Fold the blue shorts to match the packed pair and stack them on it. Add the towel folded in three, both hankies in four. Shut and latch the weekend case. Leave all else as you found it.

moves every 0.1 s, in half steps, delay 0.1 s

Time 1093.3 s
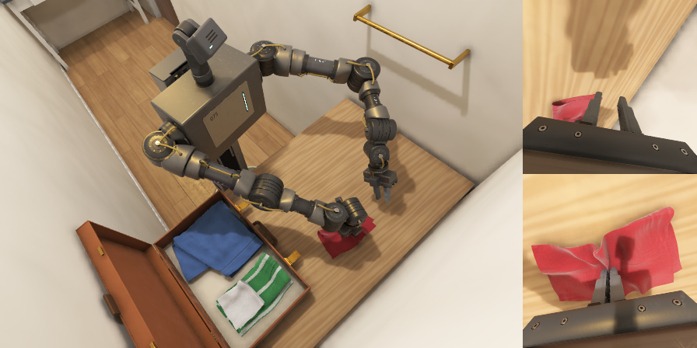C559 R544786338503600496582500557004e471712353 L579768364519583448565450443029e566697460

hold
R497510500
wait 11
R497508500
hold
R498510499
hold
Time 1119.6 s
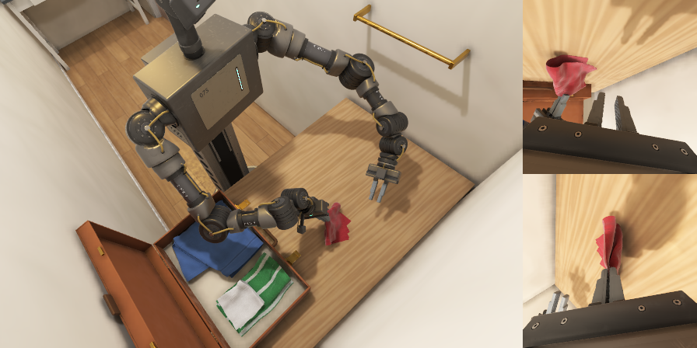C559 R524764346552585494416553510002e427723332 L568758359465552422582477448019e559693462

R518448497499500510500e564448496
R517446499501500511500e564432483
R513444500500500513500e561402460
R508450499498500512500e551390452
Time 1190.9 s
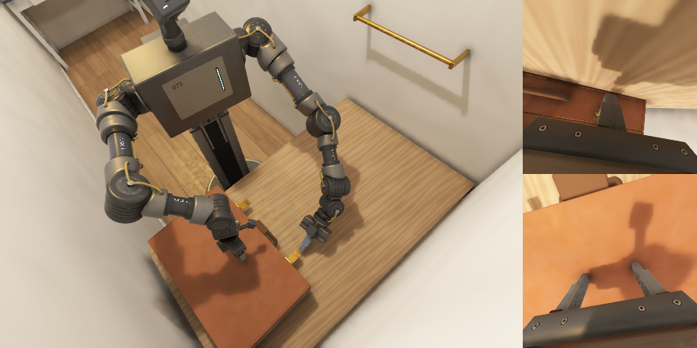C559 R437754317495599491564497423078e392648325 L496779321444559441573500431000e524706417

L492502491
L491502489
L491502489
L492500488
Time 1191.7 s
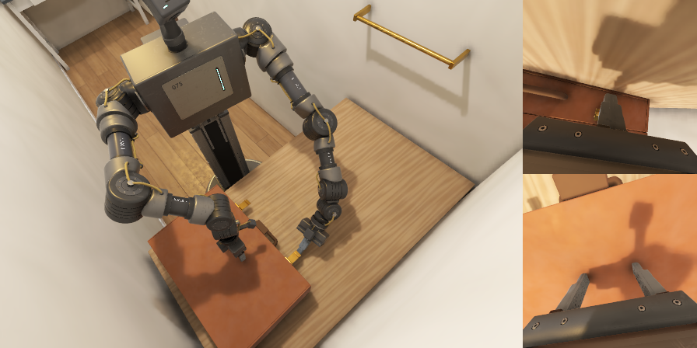C559 R437754317495599491564497424078e392648325 L493779318444559441572500431000e521706413

L494500492
L495498493
L498496496
L500494497
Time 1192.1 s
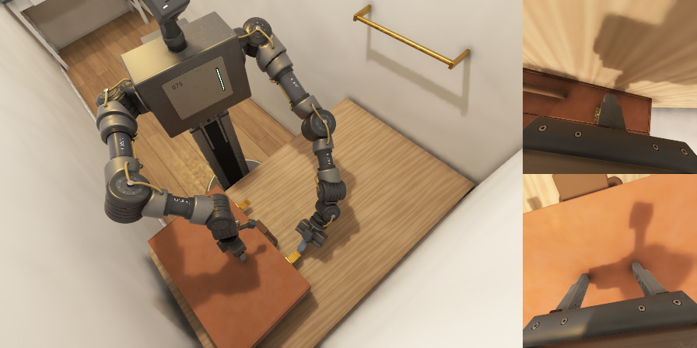C559 R437754317495599491564497424078e392648325 L492779317444559441572500431000e519705412

L500492497
L503490497
L503488497
L501488498
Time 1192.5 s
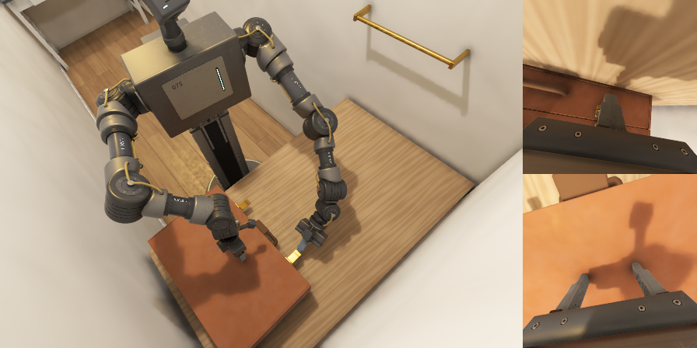C559 R437754317495599491564497424078e392648325 L492776317444559441572500431000e521705413

L501490498
L500490497
L501490496
L500490497
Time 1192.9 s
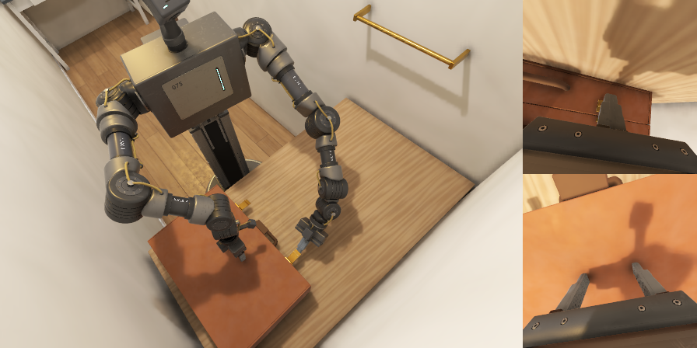C559 R437754317495599491564497424078e392648325 L492774317444559441572500431000e523704414

L501490498
L501490498
L500490497
L500490497
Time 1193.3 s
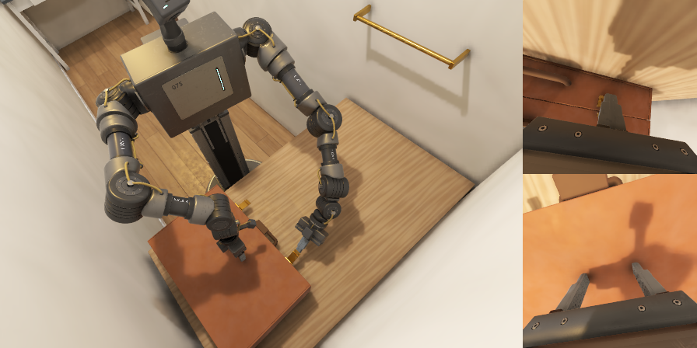C559 R437754317495599491564497424078e392648325 L492771317444559441572500431000e525703415

L498490496
L498490496
L498490496
L498490493
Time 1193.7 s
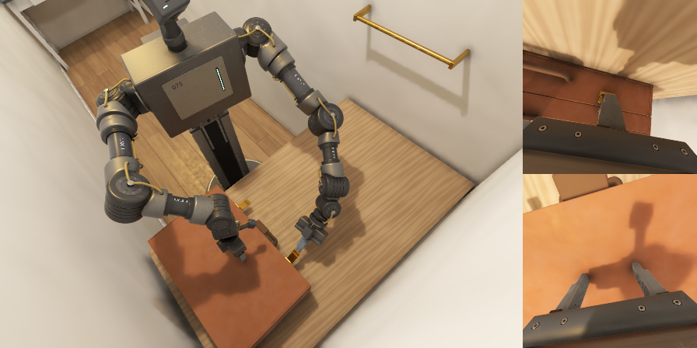C559 R437754317495599491564497424078e392648325 L492769317444559441572500431000e526702415

L496492492
L495492493
R498522499 L495492493
L494492492
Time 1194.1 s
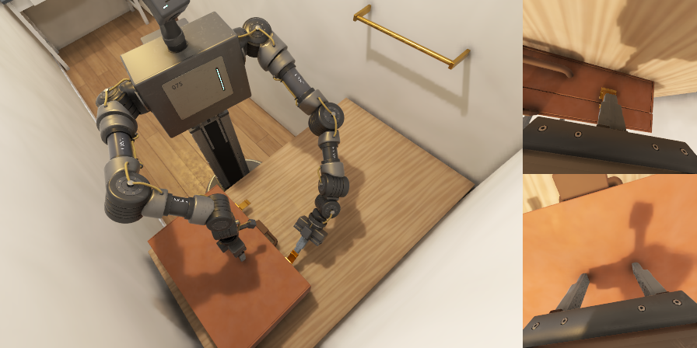C559 R437754317495599491564497424078e392648325 L491767316444559441572500431000e526701415

L492492491
L492494491
L493494489
L492496491
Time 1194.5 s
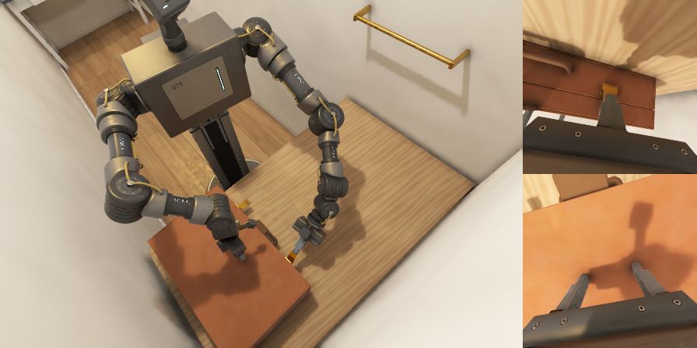C559 R437754317495599491564497424078e391648325 L489765315444559441572500431000e526700414

L492496491
L492496491
L491496489
L491498489
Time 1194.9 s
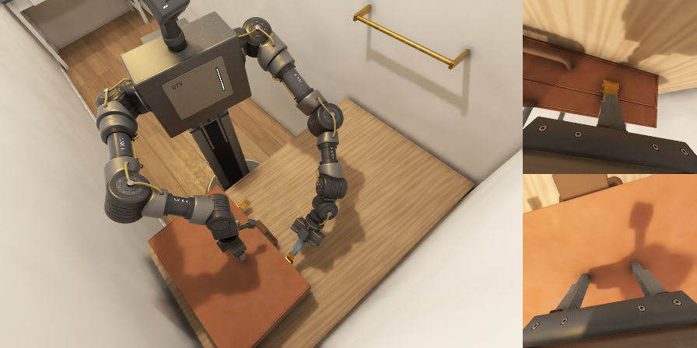C559 R437754317495599491564497424078e391648325 L488764313444559441572500431000e525700413

L492498491
L493498489
L492500491
L491502489
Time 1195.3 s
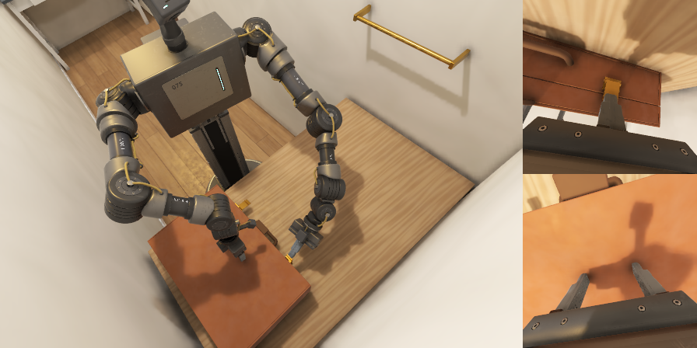C559 R437754317495599491564497424078e391648325 L486763312444559441572500431000e524699412

L488502487
L486500486
L485500487
hold
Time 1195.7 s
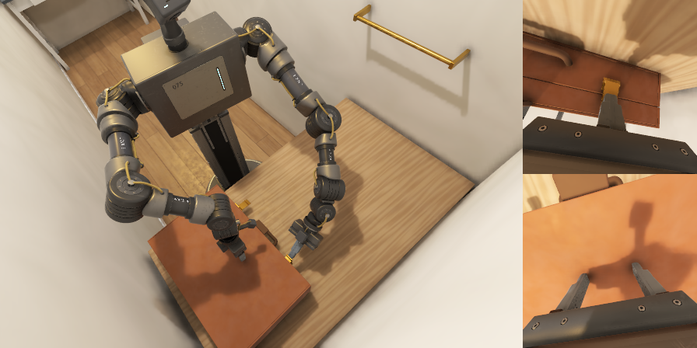C559 R437754317494599491565497424078e392648325 L486763312445559442573500431000e523699411

L482498487
hold
L482498487499502502500
R500522497
R501522498 L488498490
